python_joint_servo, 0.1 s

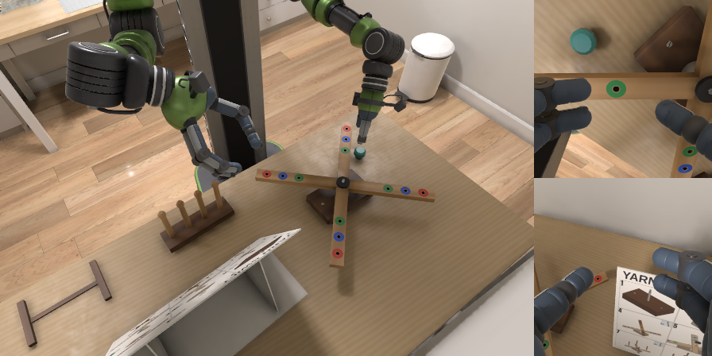R joints 10 21 98 68 -105 49, 663 -139 441, 64 51 -57, 62 -79 0, 47, tips 0 -33 146, 12 31 146, -12 32 147. L joints 10 -8 100 32 -65 128, 465 233 152, 0 -3 -100, 82 -58 1, 45, tips 0 32 129, 12 -30 131, -12 -30 131. Torso joints 816. Base. Camera 1039 -211 874, -58 17 -80, 33 94 -4
right.servo_j([0.178, 0.362, 1.704, 1.193, -1.837, 0.852])
right.gripper.move(0.047)
right.move_thumb(0.000, -0.033, 0.146)
right.move_index(0.012, 0.031, 0.146)
right.move_middle(-0.012, 0.032, 0.147)
left.servo_j([0.180, -0.135, 1.740, 0.555, -1.137, 2.238])
left.gripper.move(0.045)
left.move_thumb(0.000, 0.032, 0.129)
left.move_index(0.012, -0.030, 0.131)
left.move_middle(-0.012, -0.030, 0.131)
torso.move(0.816)
base.move(0.000, 0.000, 0.000)

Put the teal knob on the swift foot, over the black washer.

right.move_thumb(0.000, -0.032, 0.146)
right.move_middle(-0.012, 0.032, 0.146)
left.servo_j([0.260, -0.163, 1.596, 0.623, -1.028, 2.059])
left.move_thumb(0.000, 0.032, 0.130)
